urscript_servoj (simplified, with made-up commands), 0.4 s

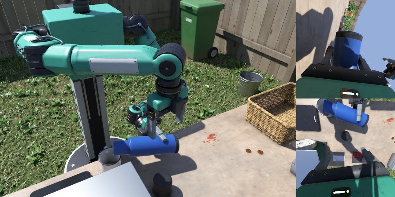R joints 103 -2 -93 45 -79 96 -144, 728 46 1198, 0 0 -100, -21 98 0, 99. L joints 26 28 -63 112 -47 -71 -4, 608 109 973, 99 8 -8, 7 11 99, 73. Torso joints 717. Camera 1148 -236 1647, -73 38 -57, 47 88 0
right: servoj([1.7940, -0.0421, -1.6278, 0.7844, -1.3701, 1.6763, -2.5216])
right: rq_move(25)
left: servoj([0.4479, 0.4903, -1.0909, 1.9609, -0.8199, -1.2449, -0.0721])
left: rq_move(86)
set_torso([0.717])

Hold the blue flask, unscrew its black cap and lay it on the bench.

right: servoj([1.7942, -0.0409, -1.6277, 0.7870, -1.3701, 1.6759, -2.5201])
left: servoj([0.4595, 0.4921, -1.0954, 1.9762, -0.8200, -1.2604, -0.1194])
left: rq_move(109)
